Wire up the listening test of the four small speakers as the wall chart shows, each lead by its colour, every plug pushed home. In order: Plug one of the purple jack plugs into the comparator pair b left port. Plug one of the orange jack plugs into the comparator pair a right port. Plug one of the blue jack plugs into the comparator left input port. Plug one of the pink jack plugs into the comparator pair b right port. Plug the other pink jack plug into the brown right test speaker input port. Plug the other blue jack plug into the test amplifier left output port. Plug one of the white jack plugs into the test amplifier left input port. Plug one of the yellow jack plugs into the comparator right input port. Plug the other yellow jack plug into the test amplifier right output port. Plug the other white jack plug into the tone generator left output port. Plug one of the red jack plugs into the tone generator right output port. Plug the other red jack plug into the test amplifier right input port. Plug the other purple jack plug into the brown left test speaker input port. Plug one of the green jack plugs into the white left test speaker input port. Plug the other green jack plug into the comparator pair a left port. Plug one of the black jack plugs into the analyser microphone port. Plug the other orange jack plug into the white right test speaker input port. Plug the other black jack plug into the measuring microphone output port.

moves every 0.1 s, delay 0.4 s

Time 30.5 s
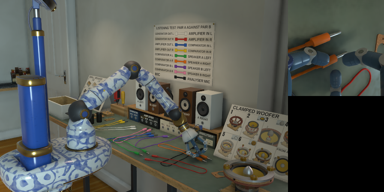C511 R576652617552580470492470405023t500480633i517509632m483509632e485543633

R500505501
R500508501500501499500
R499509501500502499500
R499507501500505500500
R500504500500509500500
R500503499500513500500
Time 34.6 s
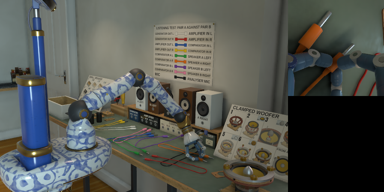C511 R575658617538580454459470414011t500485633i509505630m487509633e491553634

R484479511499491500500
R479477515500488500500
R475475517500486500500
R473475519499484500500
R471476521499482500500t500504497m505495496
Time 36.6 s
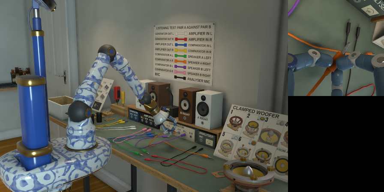C511 R542636661563578507549468419010t500486633i508504630m488509633e453523639

R503517539501482499500
R505516536502484499500
R506514532502486499500
R507511527501489499500
R507508521501492500500
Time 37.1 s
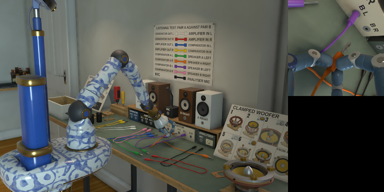C511 R542646683558577528573467440009t500486633i508504630m488509633e469529636

R507506516501495500500
R507503510501497500500
R505501506t500504497i500501500m503494496
R503501502
R501500501500500499500
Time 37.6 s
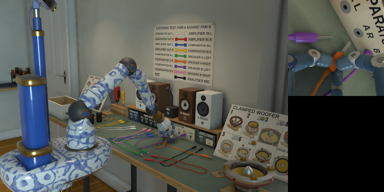C511 R545653698551576540583467455009t500486633i507504630m488509633e480539636

Ri500500501m505495497
hold
hold
R500498500501501499500
R501497501502503498500
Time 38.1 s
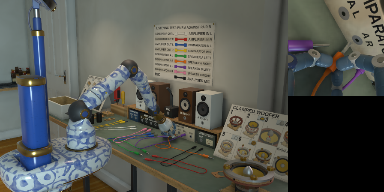C511 R547653701551575541584467457010t500486633i507505629m488509633e481542637

R501496502502503498500
R501497502502503498500
hold
R500499500500501499500
hold
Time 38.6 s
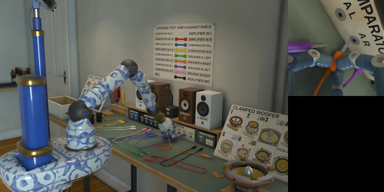C511 R548653701553574542582466454010t500486633i508504630m488510634e481542637

hold
hold
hold
R500500501500502500500
R501500501501505500500
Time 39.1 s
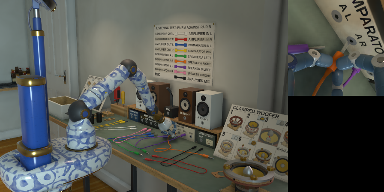C511 R548652701556572541580465452010t500486633i508504630m488510634e480542638

R502500502501505499500
R504499503500503499500
R504499504
R504500503500501500500
R503500502
R502500502
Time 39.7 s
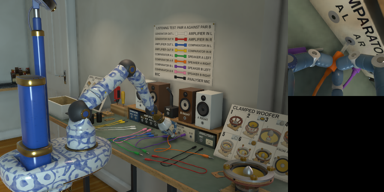C511 R549652702558571539578465447010t500486633i508504630m488510634e478542641

hold
hold
R500500499501496498500
R500500499502493496500t500506496i497498498m506493494
R502500500503492497500t500508495i495497496m509492492
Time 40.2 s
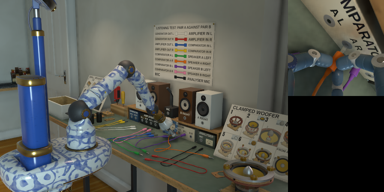C511 R550652704559572538577465446010t500486633i508504630m488510634e477543643

R502499503503492497500i495497497m508492493
R503499503i496498498
R504499503m510491492
R505499504t500509494i497498499m512491491
R505499504t500510493i497498498m513490489
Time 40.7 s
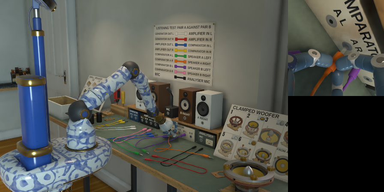C511 R551652704558568545580463453009t500486633i506504629m488509633e483544637

R503500503
Ri497498499
hold
hold
R501500500
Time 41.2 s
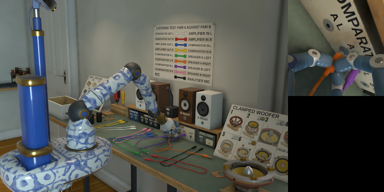C511 R552652705557567547581463454008t500486633i505503628m488509634e485545635

R500500500t500508494i498499499m510492492
Rt500503499i499500500m503497498
R500500500t500499500i501500500m499500500
Rt500498500i501501500m499501500
Rt500497500i502501500m498501500
Rt500497500i503502500m497501500
Rt500495500i507504502m495502500
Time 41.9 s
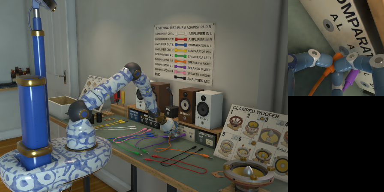C511 R552652705558567547581463454008t500486633i505503628m488509634e485546635

Rt500497500i508505503m497501500
Rt500499499i508504503m498500499
Ri505503503m500499499
Ri503502502m500498499
R499500499501500498500
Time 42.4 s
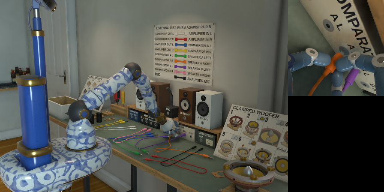C511 R552652705558567547581463454015t500482633i508505628m485511634e486546635

R497501497503499496500i501501501m500499500
R495502496505499495500
R495501495506500493500i501500500
R495501496505500494500
R495501497504500496500
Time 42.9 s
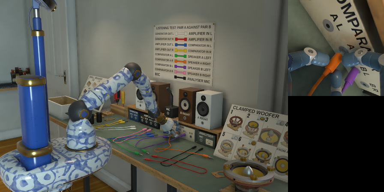C511 R552652705558566548580462454022t500481632i516509632m483510633e486546635

R498501498502500497500
Rm499501500
hold
Rt500499501
Rt500502500i498499500m502499500
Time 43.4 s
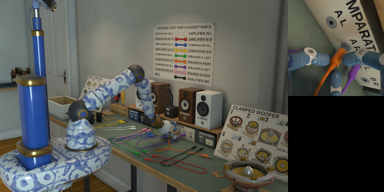C511 R550652703564555553577458451022t500481632i517510632m483509633e490548631

R500501501t500504500i496498500m504497500
R500502501500500501500t500505500
R501500501i496498500m504497500
Rt500503501i496498500m504498500
R503498502t500504500i496498500m504498500
R504498504t500504500i496498500m505498500
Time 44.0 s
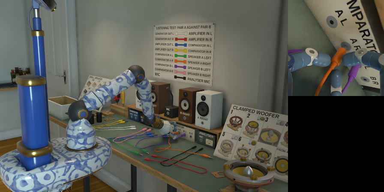C511 R550652703565554554576458451019t500483632i515509632m484509633e490549631

R505499505t500500499i500499500m501500499
R507499506t500507495i491494494m511494493
R509499507t500508494i491494493m512495492
R510499508501500499500t500507497i494496496m510496495
R509500508t500508496i493496496m511496495
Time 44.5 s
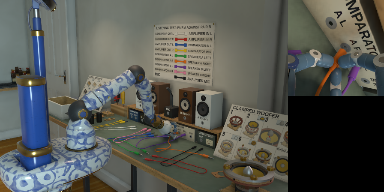C511 R550652704564555553577459451010t500487633i510507633m487507634e490549631

R507500506i493496495m512496494
hold
Rt500509494i492495494m513495492
hold
Rt500510494i490494493m514494491
